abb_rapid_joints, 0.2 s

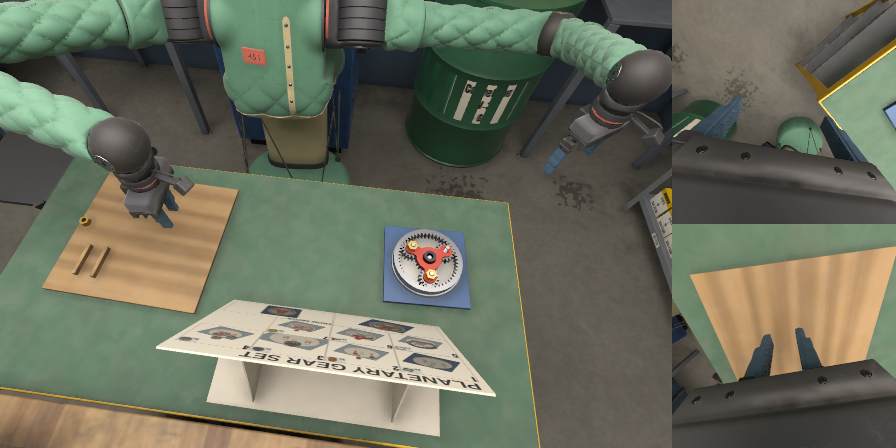R joints 112 47 -102 119 -75 87 -19, 651 -150 85, 1 0 -100, 100 -1 1, 32. L joints 128 99 -103 112 -86 114 -135, 494 704 130, 0 0 -100, 50 -87 0, 110. Torso joints 480. Camera 1044 203 746, -50 -1 -86, -4 100 2
T_ROB_R: MoveAbsJ [112.4,46.7,-101.7,119.1,-75.0,86.5,-19.0], vmax, fine, tool0;
T_ROB_R: g_MoveTo 32.1;
T_ROB_L: MoveAbsJ [127.9,98.7,-103.4,112.1,-85.9,114.2,-135.0], vmax, fine, tool0;
T_ROB_L: g_MoveTo 110.0;
Set_torso [479.7];

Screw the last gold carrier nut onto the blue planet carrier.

T_ROB_R: MoveAbsJ [112.6,52.6,-102.2,120.4,-75.8,87.9,-30.9], vmax, fine, tool0;
